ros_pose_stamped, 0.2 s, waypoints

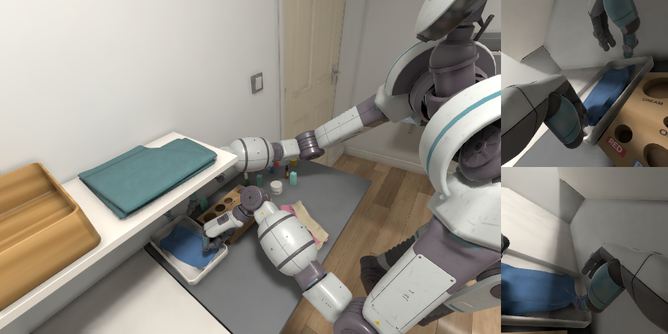R 863 62 111, 23 24 -94, 65 69 34, 54, tips 21 21 153, 30 95 154, 6 95 155. L 691 139 41, 20 16 -97, -76 -59 -26, 0, tips 30 -54 100, 26 -59 154, 8 -54 93. Base. Camera 358 603 755, 27 -78 -57, -96 -27 -9
right_pose: {position: {x: 0.8626, y: 0.0617, z: 0.1106}, orientation: {x: 0.363, y: 0.916, z: 0.158, w: 0.064}}
right_gripper: {position: 0.0539}
right_thumb: {thumb_x: 0.0209, thumb_y: 0.0206, thumb_z: 0.1533}
right_index: {index_x: 0.0300, index_y: 0.0948, index_z: 0.1544}
right_middle: {middle_x: 0.0058, middle_y: 0.0950, middle_z: 0.1545}
left_pose: {position: {x: 0.6907, y: 0.1387, z: 0.0411}, orientation: {x: -0.891, y: 0.435, z: -0.057, w: 0.119}}
left_gripper: {position: 0.0000}
left_thumb: {thumb_x: 0.0301, thumb_y: -0.0544, thumb_z: 0.0998}
left_index: {index_x: 0.0259, index_y: -0.0593, index_z: 0.1535}
left_middle: {middle_x: 0.0083, middle_y: -0.0543, middle_z: 0.0927}
base: {forward: 0.0000, left: 0.0000, turn_left: 0.000}

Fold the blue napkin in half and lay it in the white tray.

right_pose: {position: {x: 0.8624, y: 0.0620, z: 0.1105}, orientation: {x: 0.363, y: 0.916, z: 0.158, w: 0.064}}
right_gripper: {position: 0.0542}
right_thumb: {thumb_x: 0.0211, thumb_y: 0.0203, thumb_z: 0.1533}
right_index: {index_x: 0.0301, index_y: 0.0949, index_z: 0.1544}
right_middle: {middle_x: 0.0058, middle_y: 0.0951, middle_z: 0.1545}
left_pose: {position: {x: 0.6813, y: 0.1497, z: 0.0561}, orientation: {x: -0.891, y: 0.435, z: -0.056, w: 0.119}}
left_thumb: {thumb_x: 0.0301, thumb_y: -0.0550, thumb_z: 0.0997}
left_index: {index_x: 0.0259, index_y: -0.0603, index_z: 0.1535}
left_middle: {middle_x: 0.0089, middle_y: -0.0540, middle_z: 0.0925}
base: {forward: -0.0002, left: 0.0000, turn_left: 0.000}
